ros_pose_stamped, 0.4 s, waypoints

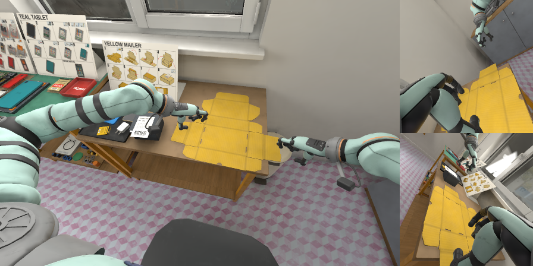R 446 -181 854, 8 19 -98, 51 84 21, 31, tips 13 10 92, 13 69 92, 6 37 62. L 466 131 899, 8 -20 -98, -51 83 -21, 30, tips 13 -10 92, 13 -69 92, 5 -37 63. Base. Head 14 45. Camera 164 20 1308, 55 17 -82, 24 -97 -5
right_pose: {position: {x: 0.4465, y: -0.1805, z: 0.8539}, orientation: {x: 0.268, y: 0.958, z: 0.104, w: 0.014}}
right_gripper: {position: 0.0305}
right_thumb: {thumb_x: 0.0130, thumb_y: 0.0098, thumb_z: 0.0917}
right_index: {index_x: 0.0130, index_y: 0.0692, index_z: 0.0916}
right_middle: {middle_x: 0.0057, middle_y: 0.0366, middle_z: 0.0622}
left_pose: {position: {x: 0.4665, y: 0.1315, z: 0.8987}, orientation: {x: -0.270, y: 0.957, z: -0.106, w: 0.013}}
left_gripper: {position: 0.0305}
left_thumb: {thumb_x: 0.0130, thumb_y: -0.0098, thumb_z: 0.0917}
left_index: {index_x: 0.0130, index_y: -0.0692, index_z: 0.0917}
left_middle: {middle_x: 0.0052, middle_y: -0.0365, middle_z: 0.0626}
base: {forward: 0.0000, left: 0.0000, turn_left: 0.000}
head: {pan: 0.249, tilt: 0.782}

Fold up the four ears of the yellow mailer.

right_pose: {position: {x: 0.4653, y: -0.1216, z: 0.8217}, orientation: {x: 0.150, y: 0.980, z: 0.128, w: 0.018}}
right_gripper: {position: 0.0316}
right_thumb: {thumb_x: 0.0129, thumb_y: 0.0092, thumb_z: 0.0914}
right_index: {index_x: 0.0131, index_y: 0.0701, index_z: 0.0918}
right_middle: {middle_x: 0.0057, middle_y: 0.0366, middle_z: 0.0624}
left_pose: {position: {x: 0.4672, y: 0.1784, z: 0.8246}, orientation: {x: -0.147, y: 0.981, z: -0.129, w: 0.017}}
left_gripper: {position: 0.0316}
left_thumb: {thumb_x: 0.0130, thumb_y: -0.0092, thumb_z: 0.0914}
left_index: {index_x: 0.0131, index_y: -0.0700, index_z: 0.0918}
left_middle: {middle_x: 0.0058, middle_y: -0.0366, middle_z: 0.0623}
head: {pan: 0.246, tilt: 0.782}
